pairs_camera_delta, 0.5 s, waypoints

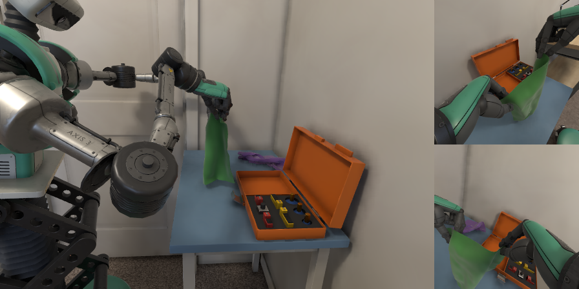R 9 -93 732, 19 75 63, 94 -32 10, 0, tips 14 38 126, 25 49 126, 7 52 127, -10 43 56, -22 41 51. L -12 -76 897, -18 96 -22, -93 -10 35, 0, tips 15 -38 126, 25 -49 125, 6 -52 127, -10 -43 56, -22 -42 51. Base. Camera 1175, 3 -95 -31

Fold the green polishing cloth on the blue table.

R: position x=-1 y=+0 z=+1 rotation rx=+0.7 ry=+3.3 rz=+2.1 thumb thumb_x=+1 thumb_y=+15 thumb_z=-5 index index_x=-3 index_y=-7 index_z=-3 middle middle_x=-1 middle_y=-8 middle_z=-4 ring ring_x=+0 ring_y=+0 ring_z=+0 little little_x=+0 little_y=+0 little_z=+0 | L: position x=+4 y=-44 z=+4 rotation rx=+5.3 ry=-0.1 rz=-8.1 thumb thumb_x=+1 thumb_y=-15 thumb_z=-5 index index_x=-3 index_y=+7 index_z=-3 middle middle_x=-1 middle_y=+9 middle_z=-4 ring ring_x=+0 ring_y=+1 ring_z=+0 little little_x=+0 little_y=+0 little_z=+0
